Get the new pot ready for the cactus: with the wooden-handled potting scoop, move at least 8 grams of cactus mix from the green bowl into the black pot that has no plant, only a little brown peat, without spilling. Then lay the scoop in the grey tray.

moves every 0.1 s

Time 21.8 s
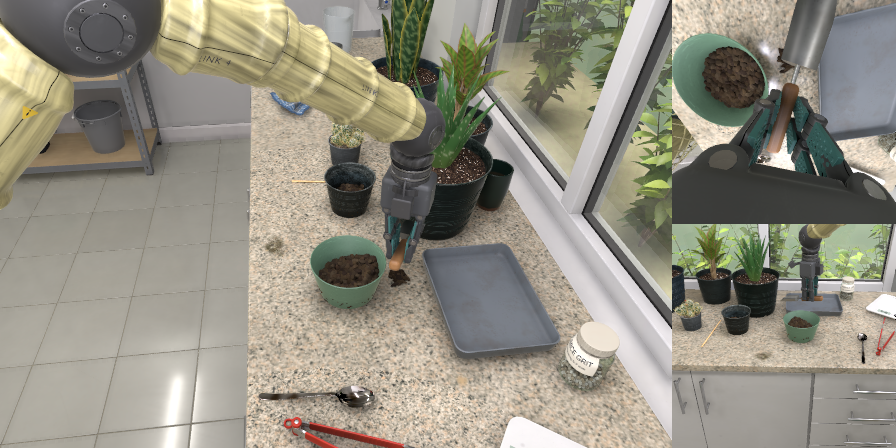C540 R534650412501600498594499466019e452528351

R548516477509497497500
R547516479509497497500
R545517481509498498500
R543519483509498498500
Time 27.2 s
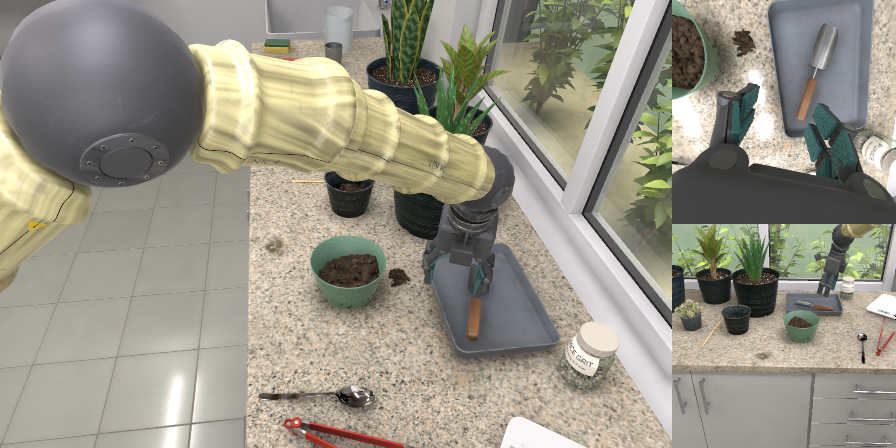C540 R552650397505598520596501471070e463534323

R495494503
R494493504
R494494503
hold
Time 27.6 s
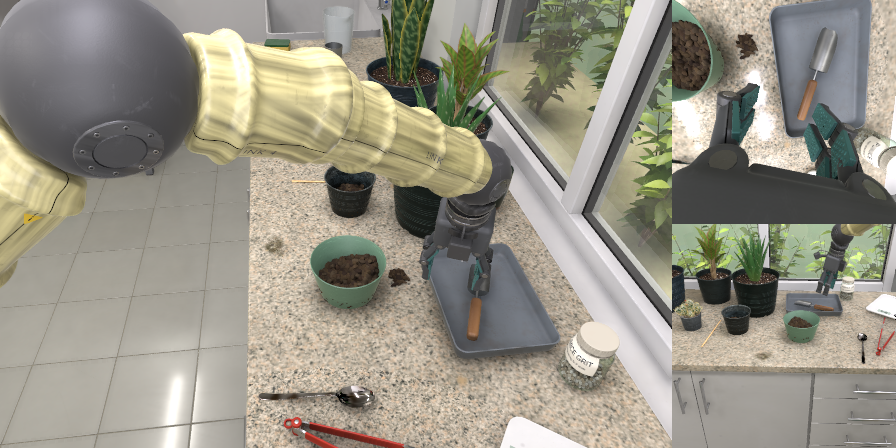C540 R551648398506598520596500471070e461531324

hold
R500501500
hold
hold
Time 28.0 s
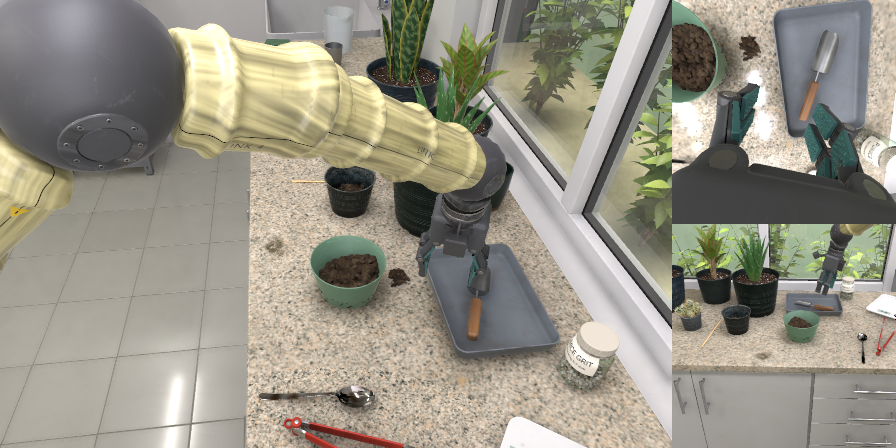C540 R550648399506598520596500471070e462533324

hold
hold
hold
hold
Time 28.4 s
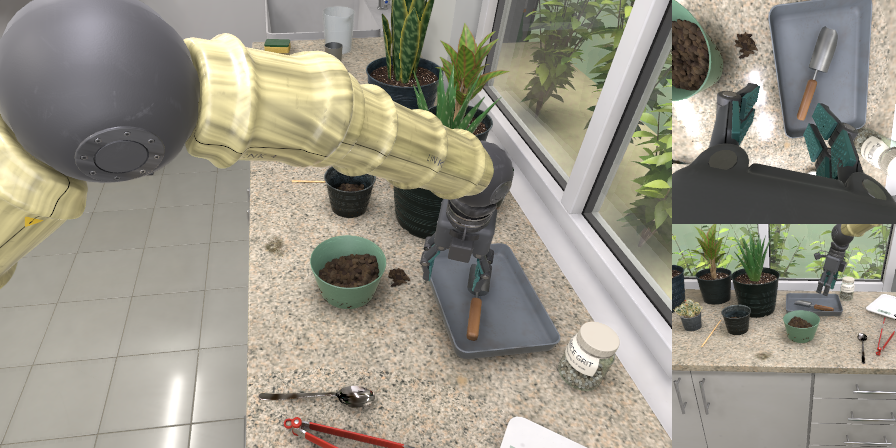C540 R551649398505598520596501471070e463533324

hold
hold
hold
hold
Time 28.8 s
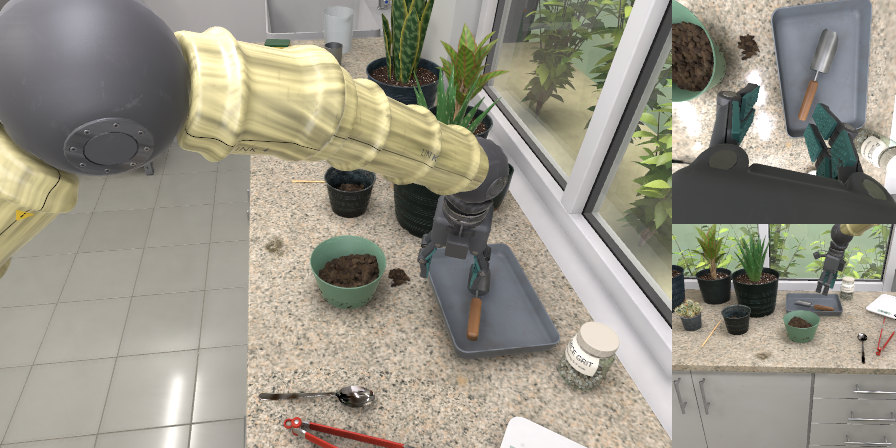C540 R550648398506598520596500471070e462532324

hold
hold
hold
hold
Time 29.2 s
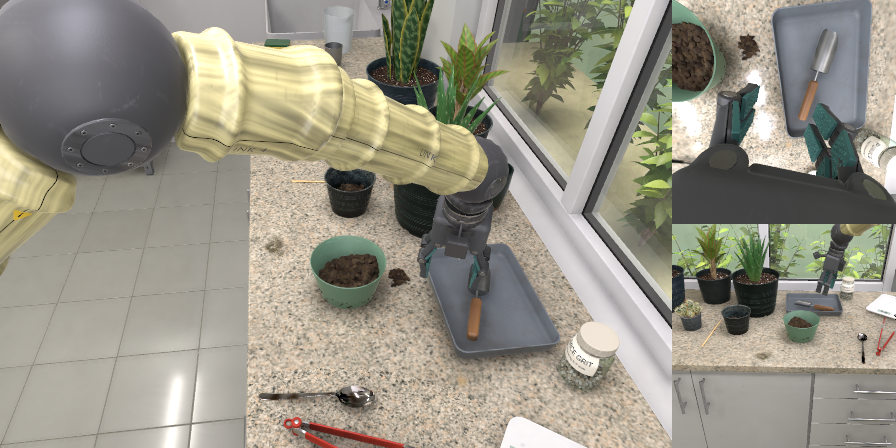C540 R550648398506598520596500471070e463533324

done
